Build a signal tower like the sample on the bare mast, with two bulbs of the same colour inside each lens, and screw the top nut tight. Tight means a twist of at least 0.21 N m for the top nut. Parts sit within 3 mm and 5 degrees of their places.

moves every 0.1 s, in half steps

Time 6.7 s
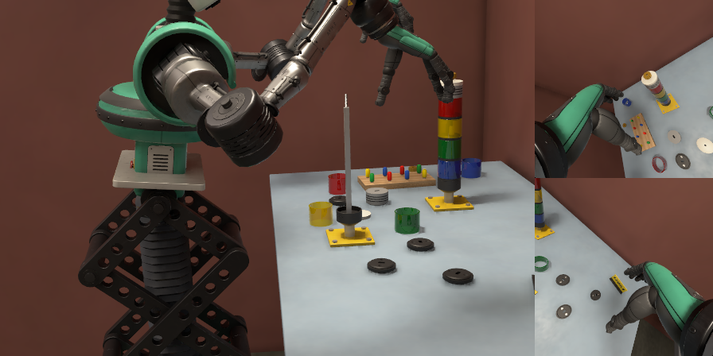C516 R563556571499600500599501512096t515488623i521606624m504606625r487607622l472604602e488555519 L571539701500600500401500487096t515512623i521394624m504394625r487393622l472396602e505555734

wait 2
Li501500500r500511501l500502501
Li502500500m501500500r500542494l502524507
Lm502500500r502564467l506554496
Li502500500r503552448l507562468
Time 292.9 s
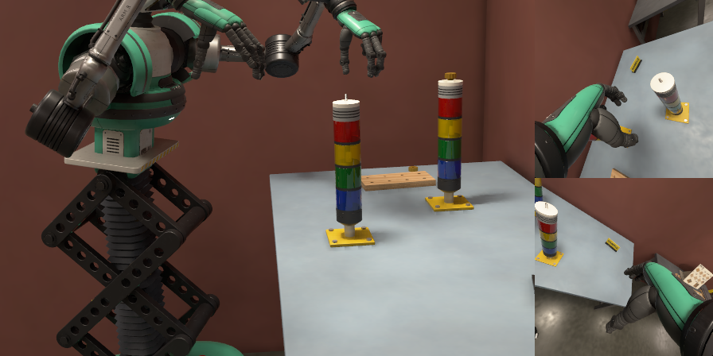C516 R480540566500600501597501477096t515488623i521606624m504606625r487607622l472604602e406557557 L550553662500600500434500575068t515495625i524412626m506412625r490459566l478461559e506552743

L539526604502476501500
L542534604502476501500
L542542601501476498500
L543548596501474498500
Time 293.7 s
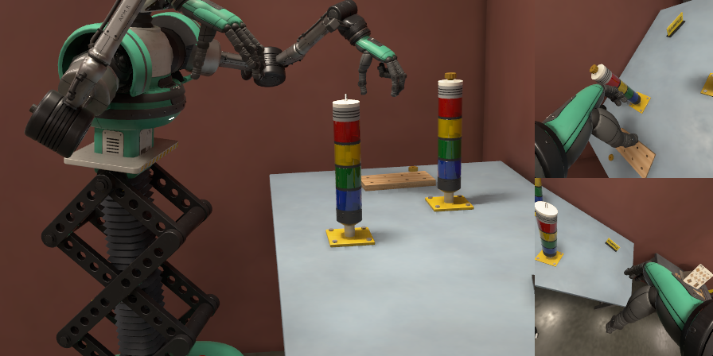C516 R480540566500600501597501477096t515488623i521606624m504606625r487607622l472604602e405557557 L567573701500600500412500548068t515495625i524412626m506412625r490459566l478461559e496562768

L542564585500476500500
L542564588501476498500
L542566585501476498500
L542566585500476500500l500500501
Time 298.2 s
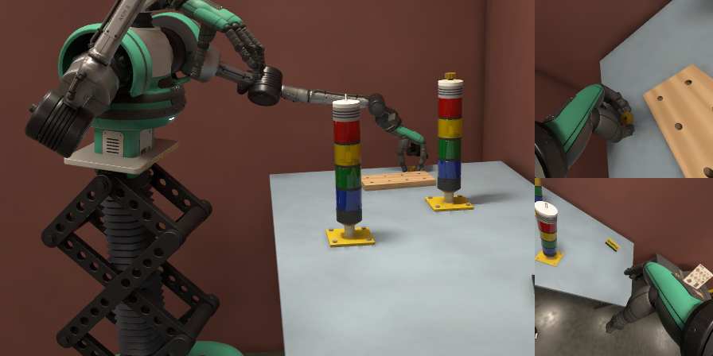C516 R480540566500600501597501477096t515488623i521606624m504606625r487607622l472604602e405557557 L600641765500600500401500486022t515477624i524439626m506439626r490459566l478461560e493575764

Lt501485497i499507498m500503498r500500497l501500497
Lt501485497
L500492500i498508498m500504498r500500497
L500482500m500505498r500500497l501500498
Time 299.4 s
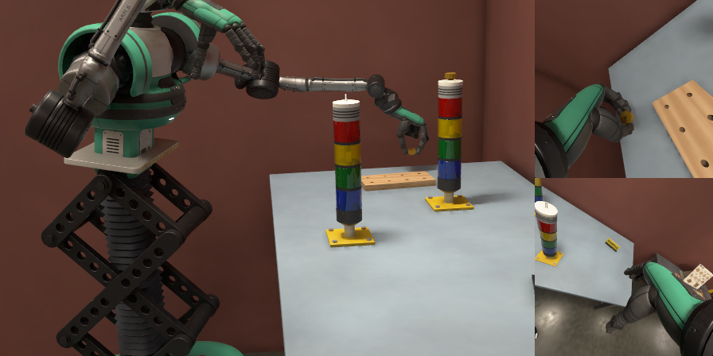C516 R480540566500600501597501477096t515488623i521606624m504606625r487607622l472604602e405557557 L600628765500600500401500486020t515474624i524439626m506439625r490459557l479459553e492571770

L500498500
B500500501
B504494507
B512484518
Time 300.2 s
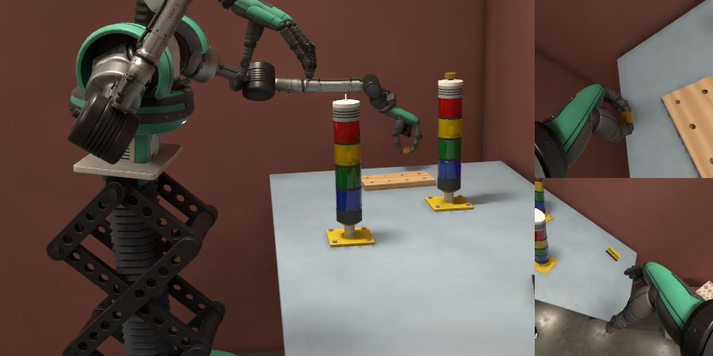C516 R505540558500600501600501491096t515488623i521606624m504606625r487607622l472604602e429557541 L596627771500600500404500473020t515474624i524439626m506439625r490458556l478459551e489571763

B540448562
B539449561
B536453556
B530460547
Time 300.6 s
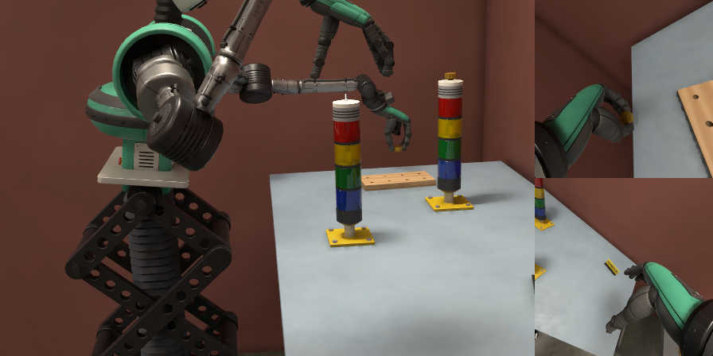C516 R536540552499600501600501508096t515488623i521606624m504606625r487607622l472604602e464557523 L591627778500600500410500457020t515474624i524439626m506439625r490458556l478459551e486571752

B523469537
B515479524
hold
hold
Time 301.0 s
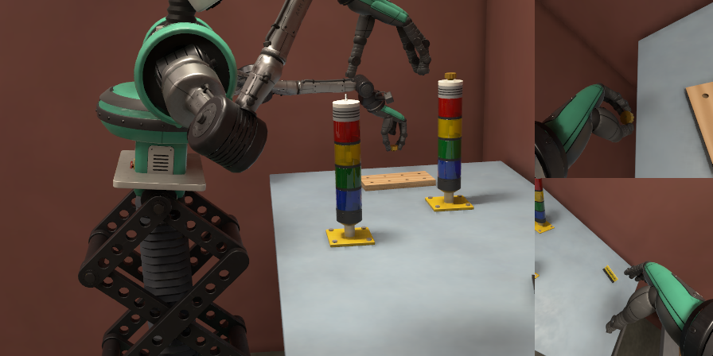C516 R547540552499600501599501514096t515488623i521606624m504606625r487607622l472604602e481557517 L589628780500600500412500452020t515474624i524439626m506439625r490458556l478459551e485571747

hold
hold
hold
hold
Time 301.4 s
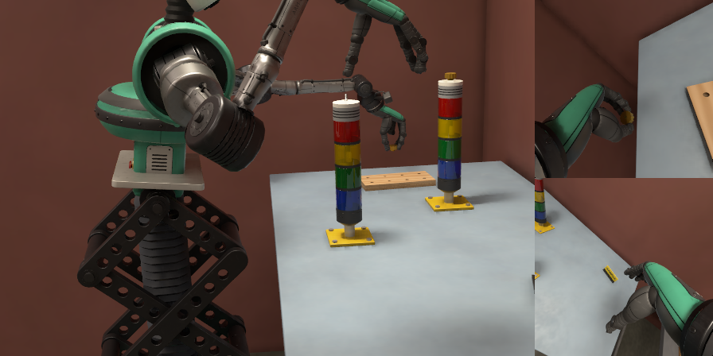C516 R547540552499600501599501513096t515488623i521606624m504606625r487607622l472604602e480557517 L589628781500600500412500452020t515474624i524439626m506439625r490458556l478459551e485571748

hold
hold
hold
hold
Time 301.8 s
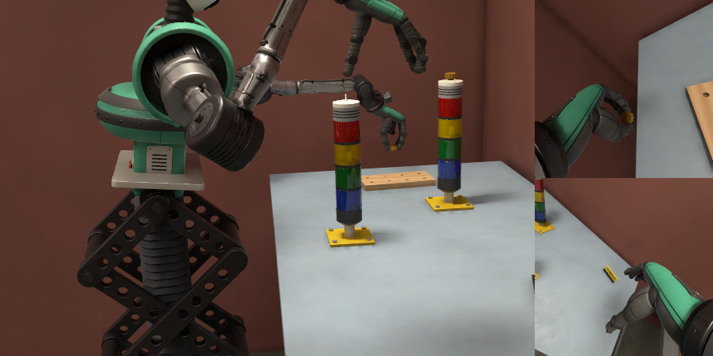C516 R546540552499600501599501513096t515488623i521606624m504606625r487607622l472604602e480557517 L589627781500600500412500452020t515474624i524439626m506439625r490458556l478459551e485571747

L500498497
L495488481500504500500
L486476460500506500500
L478464438500510500500
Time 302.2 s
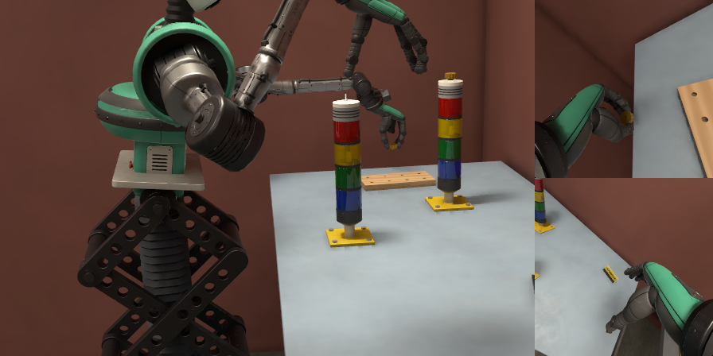C516 R546540552499600501599501513096t515488623i521606624m504606625r487607622l472604602e480557517 L587625776500600500411500455020t515474624i524439626m506439625r490458556l478459551e482572750

L472454421500514500500
L469448408499516502500
L468446402499516502500
L468444402497516500500
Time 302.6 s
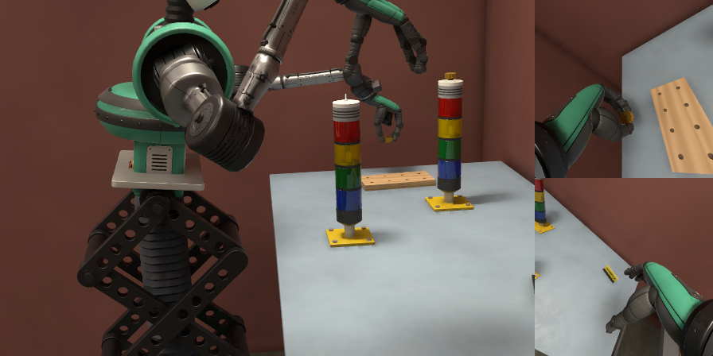C516 R546540552499600501599501513096t515488623i521606624m504606625r487607622l472604602e480557517 L581615757500600501407500464020t515474624i524439626m506439625r490458556l478459551e473571755

L467444401497518500500
L467444401499518502500
L467444401499518502500e492484509
L467442401499516502500
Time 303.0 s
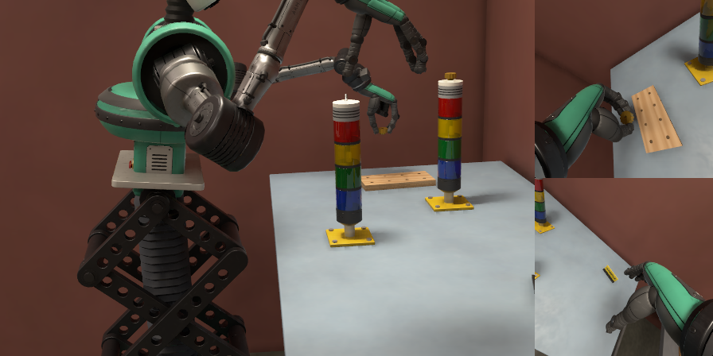C516 R546540552499600501599501513096t515488623i521606624m504606625r487607622l472604602e480557517 L574603738501600501403501476020t515474624i524439626m506439625r490458556l478459551e469569758

L467442401499516502500
L467446401499516502500
L468444400499518502500
L467444401499518502500
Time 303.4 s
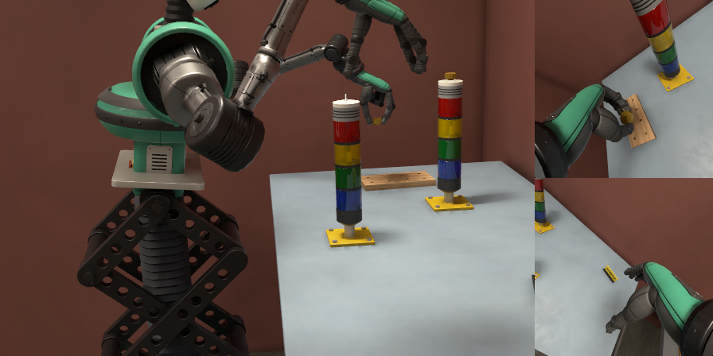C516 R546540552499600501599501513096t515488623i521606624m504606625r487607622l472604602e480557517 L567593718500600501401500487020t515474624i524439626m506439625r490458556l478459551e471568757

L468442400499518502500
L467444401499516502500
L468444400499516502500
L467444401499518502500e549492475
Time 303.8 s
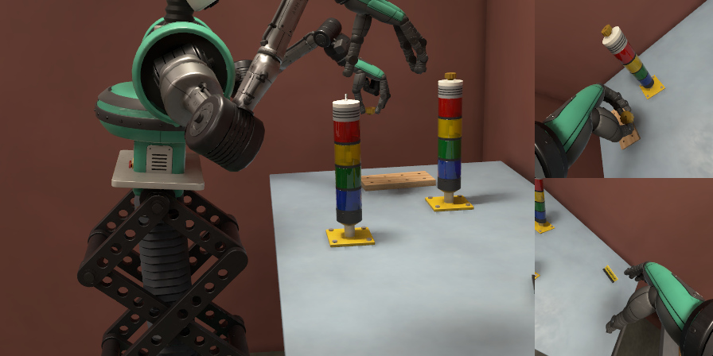C516 R546540552499600501599501513096t515488623i521606624m504606625r487607622l472604602e480557517 L560582698500600500400500499020t515474624i524439626m506439625r490458556l478459551e479568753

L468444402497518500500
L468444402500516500500
L468444402500516500500
L467444401500518500500
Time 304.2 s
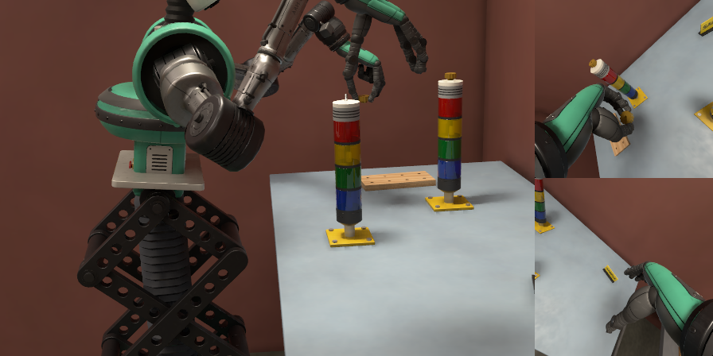C516 R546540552499600501599501513096t515488623i521606624m504606625r487607622l472604602e480557517 L554570678500600500401500510020t515474624i524439626m506439625r490458556l478459551e490566746

L467446401499518502500e561474447
L467444401499516502500e558448454
L467446404499516502500e550426461
L467450401500514500500e547420458
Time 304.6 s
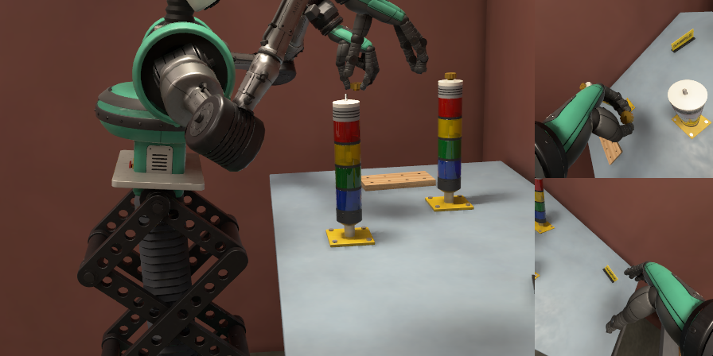C516 R546540552499600501599501513096t515488623i521606624m504606625r487607622l472604602e480557517 L547560658500600501402500522020t515474624i524439626m506439625r490458556l478459551e502556736

L467460401498512499500e543428447
L472474408498508499500e535436451
L478484423497506500500e524448458
L484492446499502502500
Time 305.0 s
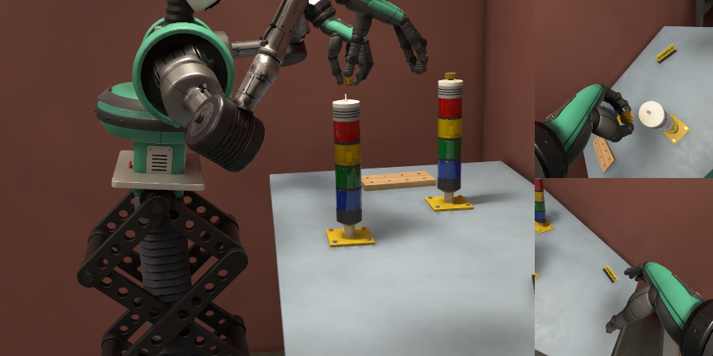C516 R546540552499600501599501513096t515488623i521606624m504606625r487607622l472604602e480557517 L541555640500600500404500527020t515474624i524439626m506439625r490458556l478459551e509543726

L490496468
L494498485
hold
hold
hold
